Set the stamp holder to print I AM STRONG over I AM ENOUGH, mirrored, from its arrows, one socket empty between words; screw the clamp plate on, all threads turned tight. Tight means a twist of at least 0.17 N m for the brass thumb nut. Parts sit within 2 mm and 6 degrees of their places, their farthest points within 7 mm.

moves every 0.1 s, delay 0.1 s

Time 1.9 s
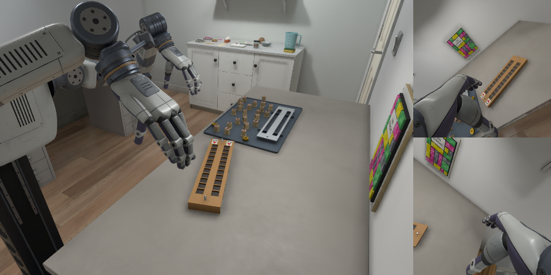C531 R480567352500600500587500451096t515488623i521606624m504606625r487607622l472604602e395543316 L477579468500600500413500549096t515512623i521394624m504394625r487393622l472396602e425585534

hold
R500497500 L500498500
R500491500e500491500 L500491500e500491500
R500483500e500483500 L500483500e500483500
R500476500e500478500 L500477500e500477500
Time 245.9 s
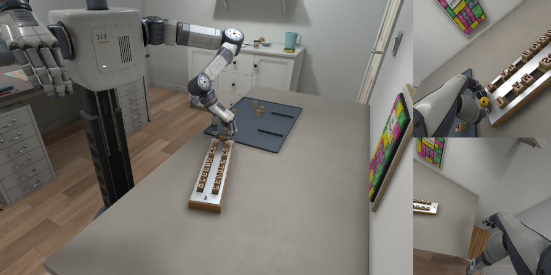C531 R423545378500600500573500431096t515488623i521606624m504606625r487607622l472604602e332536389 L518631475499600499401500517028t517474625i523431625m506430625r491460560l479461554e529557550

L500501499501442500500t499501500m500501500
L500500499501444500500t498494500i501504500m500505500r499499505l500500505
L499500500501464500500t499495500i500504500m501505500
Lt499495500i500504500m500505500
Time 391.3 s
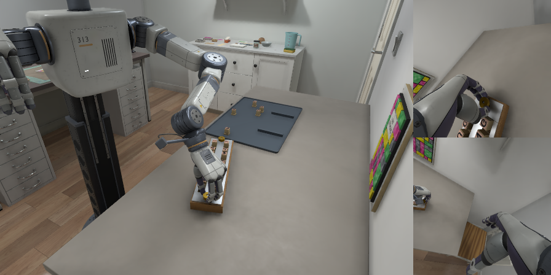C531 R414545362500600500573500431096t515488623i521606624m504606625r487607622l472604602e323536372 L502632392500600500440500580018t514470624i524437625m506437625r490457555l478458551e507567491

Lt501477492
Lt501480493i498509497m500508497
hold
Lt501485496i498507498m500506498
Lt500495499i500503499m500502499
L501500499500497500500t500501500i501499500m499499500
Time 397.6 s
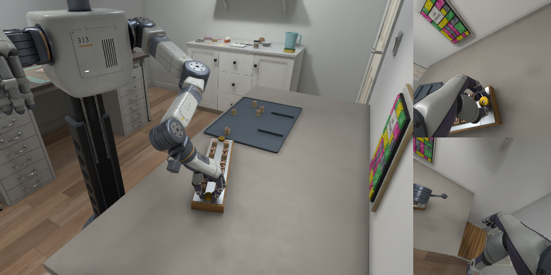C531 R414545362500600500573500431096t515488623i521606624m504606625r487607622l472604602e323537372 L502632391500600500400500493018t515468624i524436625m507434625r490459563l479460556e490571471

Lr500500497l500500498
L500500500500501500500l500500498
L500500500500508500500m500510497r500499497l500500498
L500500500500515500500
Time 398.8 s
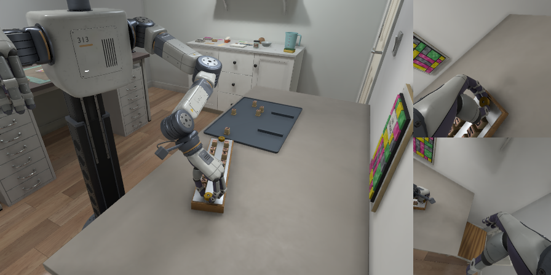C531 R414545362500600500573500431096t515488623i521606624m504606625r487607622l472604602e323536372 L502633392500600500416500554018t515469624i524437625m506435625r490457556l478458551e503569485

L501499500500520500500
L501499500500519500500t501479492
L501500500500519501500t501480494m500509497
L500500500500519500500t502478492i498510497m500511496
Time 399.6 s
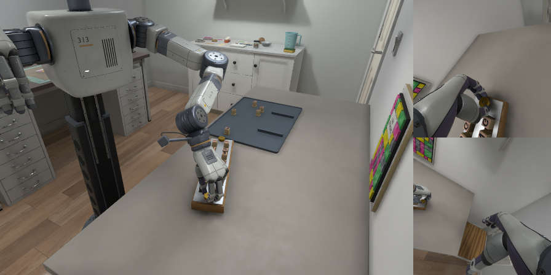C531 R414545362500600500573500431096t515488623i521606624m504606625r487607622l472604602e323536372 L502632392500600500443500582018t515469624i523437625m506435625r490457556l478458551e508567491

Lt501482494i499508498m500508497
Lt500494498i500503499m500503499
L500500500500497500500t500501500i500499500m500499500
L500500500500490500500t500503500i500497500m500497500
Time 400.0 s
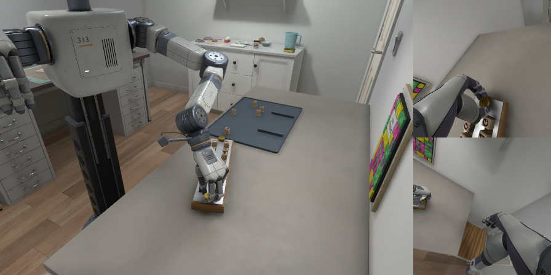C531 R414545362500600500573500431096t515488623i521606624m504606625r487607622l472604602e323536372 L502632392500600500442500581020t515470624i524436625m506434625r490457556l478458551e508567491

L500500500500480500500t500504500i499495500m500496500
L500501499500464500500e484505477
L499501499500449500500t500503500i500498500m500499500r500500501
L499500499500443500500r500503503l500501501
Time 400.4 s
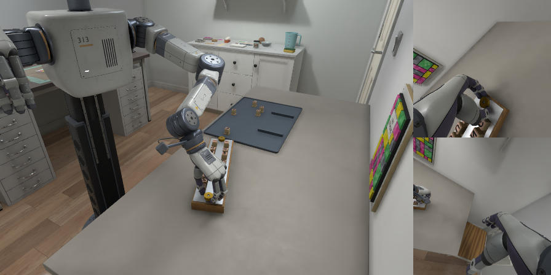C531 R414545362500600500573500431096t515488623i521606624m504606625r487607622l472604602e323536372 L503632391499600500410500544028t515474624i523432625m506431625r490457556l478458551e501569483

L499500499500445500500t500496500i501503500m500504500r500502510l501503509e461505458
L499501500501466499500
L499500501501487499500i500503500m500504500r500500506
Lt500497500i500503500m500499500
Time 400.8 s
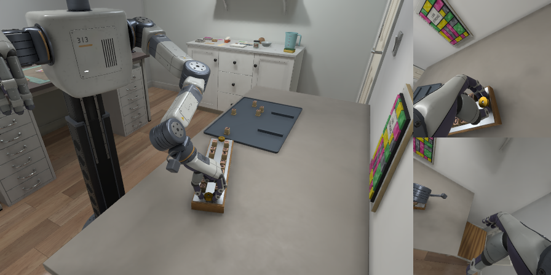C531 R413545362500600500573500431096t515488623i521606624m504606625r487607622l472604602e323536372 L502632391500600500400500493023t515471624i524434625m506433625r490460566l479461559e490571471

Lt500497501i500499501m500499500
Lt500495499i499502500m500504499
Lt501485495i498508498m499509497r500500497l500500498
Lt502477490i498513495m499513495l501500497
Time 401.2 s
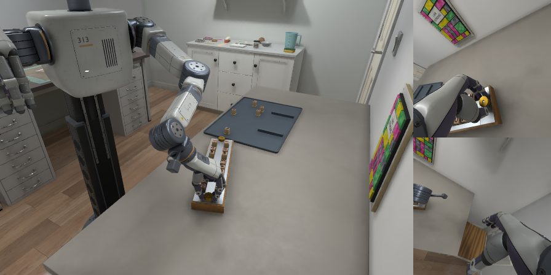C531 R414545362500600500573500431096t515488623i521606624m504606625r487607622l472604602e323536372 L502632391500600500400500493020t515469624i524434626m506434625r490460565l479461559e490571471

Lt502481493i499512496m500511496r500500497
Lr500500497l501499497
Lr500500497
Lr500500497l500500498
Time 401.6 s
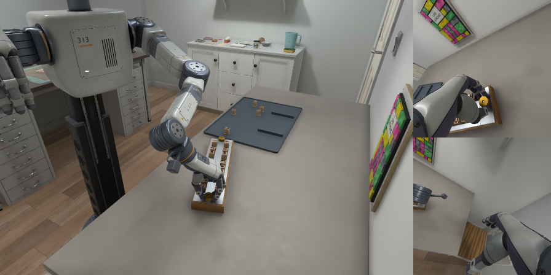C531 R414545362500600500573500431096t515488623i521606624m504606625r487607622l472604602e323536372 L502633391500600500400500494018t515468624i524436625m507435625r490460561l479460555e490571471

Lr500500497l500500498
L500499500500501500500
L500499500500508500500r500499498l500499498
L500500500500515500500
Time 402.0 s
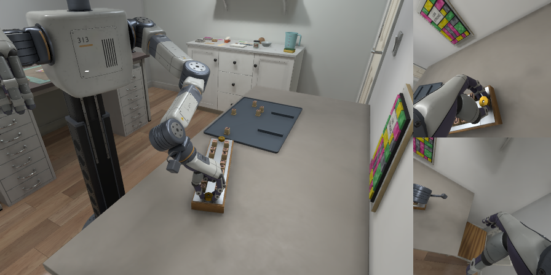C531 R414545362500600500573500431096t515488623i521606624m504606625r487607622l472604602e323536372 L502633391500600500400500498018t515469624i524436625m507435625r490460558l479460553e491571472

L500499500500519500500
L500499500500520500500r499499499l500499499
L501500500500520500500
L500499500500520500500
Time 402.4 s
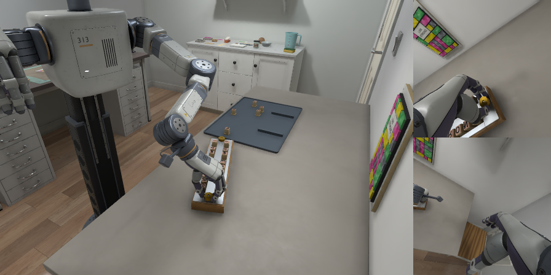C531 R414545362500600500573500431096t515488623i521606624m504606625r487607622l472604602e323536372 L502633392500600500404500526018t515469624i524436625m507436625r490459557l478459552e497570479

L500499500500520500500t502479493i498511497r500499499e514494515
L500500499500520501500
L500499499499520501500r500499499
L500499500499520500500t503477491i498511496m499510496r500499499
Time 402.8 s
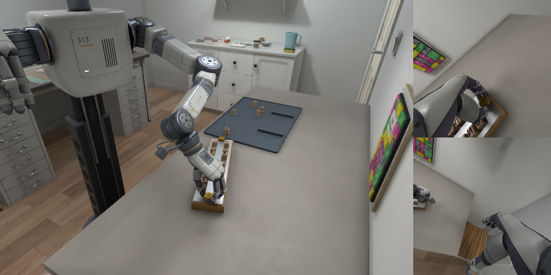C531 R414545362500600500573500431096t515488623i521606624m504606625r487607622l472604602e323536372 L502633392500600500416500554018t515469624i524436625m507436625r490458556l478459551e503569485

L500500500500520500500
L500500499500519500500
L501499499500520500500e509493511
L500499500500519500500t502475491i497512496m500511496
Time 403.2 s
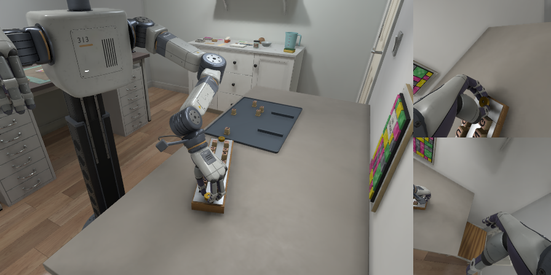C531 R414545362500600500573500431096t515488623i521606624m504606625r487607622l472604602e323536372 L502633392500600500435500576017t516468624i524437625m505436625r490457556l478459551e507567490

L500499500500512500500t502474490i497513496m500512496
Lt502473489i497514495m500513495
Li498515495
Lt501473489
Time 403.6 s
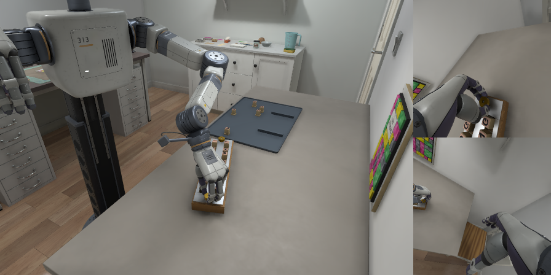C531 R414545362500600500573500431096t515488623i521606624m504606625r487607622l472604602e323536372 L503633392500600500444500583017t516468624i524436625m505436625r490457556l478459551e508566491

Lt501479492i498511496m501510496
L500500499500499500500t500493498i499503499m500503499
L501500499500497500500t500501500i499498500m500499500
L500500499500490500500t500503500i500496500m499497500
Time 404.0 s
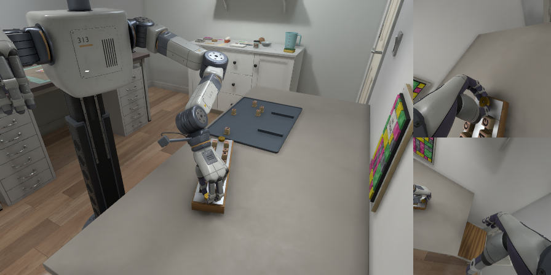C531 R414545362500600500573500431096t515488623i521606624m504606625r487607622l472604602e323536372 L503632391500600500442500581020t516470624i524435625m505435625r490457556l478459551e508567491

L500500500500480500500t500504500i500495500m500495500
L500500500500464501500e484507478
L500501499500450501500i500499500m500498500
L499501499500443500500t500502500m501499500r500500503l500501502e465507458
